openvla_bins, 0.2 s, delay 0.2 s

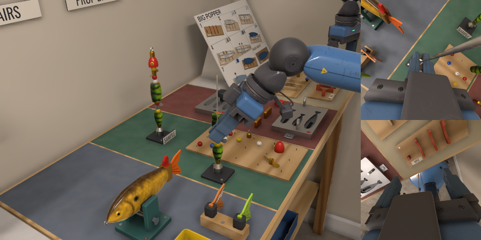R 516 -185 1102, 6 89 46, 80 -31 51, 94. L 80 31 757, -58 69 44, 12 -46 88, 10. Base. Camera 489, -6 -89 -46

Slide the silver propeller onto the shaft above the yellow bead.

128 128 128 128 128 128 255 128 127 128 128 128 128 66 128 128 128
